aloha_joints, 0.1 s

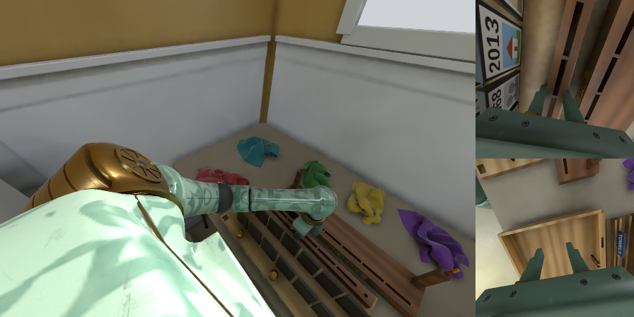R joints 100 62 -109 104 -118 89 -75, 454 -338 963, 0 0 -100, 100 2 0, 44. L joints 37 18 -48 88 76 -120 -6, 446 130 796, -1 0 -100, 100 -1 -1, 31. Torso joints 364. Base. Camera 107 66 1406, 45 58 -68, 79 -61 0
[0.639, 0.319, -0.830, 1.540, 1.318, -2.095, -0.097, 0.29, 1.750, 1.077, -1.905, 1.818, -2.058, 1.554, -1.304, 0.40, 0.364, 0.000, 0.000, 0.000]

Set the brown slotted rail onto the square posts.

[0.642, 0.321, -0.829, 1.547, 1.329, -2.108, -0.086, 0.23, 1.750, 1.077, -1.904, 1.818, -2.058, 1.554, -1.304, 0.40, 0.364, 0.000, 0.000, 0.000]
